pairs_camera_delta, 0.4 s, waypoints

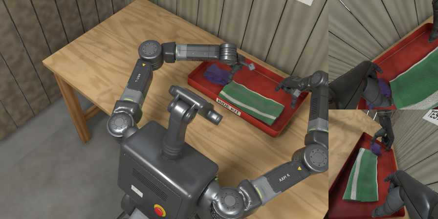R 517 -52 1362, 0 60 80, -47 -71 53, 60, tips 14 -4 125, 15 98 126, 7 43 74, -10 40 63, -22 40 57. L 324 -162 1445, -1 60 80, -61 63 -47, 52, tips 14 -1 124, 14 -92 125, 7 -44 74, -10 -40 66, -21 -39 60. Base. Camera 1968, 0 -60 -80

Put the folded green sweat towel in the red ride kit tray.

R: position x=-40 y=+32 z=-74 rotation rx=-0.3 ry=-0.3 rz=+0.3 grip=+2 thumb thumb_x=+0 thumb_y=-1 thumb_z=+0 index index_x=+0 index_y=+1 index_z=+0 middle middle_x=+0 middle_y=+0 middle_z=+0 ring ring_x=+0 ring_y=+0 ring_z=+3 little little_x=+0 little_y=+0 little_z=+2 | L: position x=-70 y=+16 z=-62 rotation rx=-0.1 ry=+0.3 rz=+0.3 grip=+10 thumb thumb_x=+1 thumb_y=+7 thumb_z=+0 index index_x=+1 index_y=-8 index_z=+0 middle middle_x=-1 middle_y=+0 middle_z=+0 ring ring_x=+0 ring_y=+0 ring_z=+0 little little_x=+0 little_y=+0 little_z=+0 | base forward=+0 left=+0 turn_left=+0.0
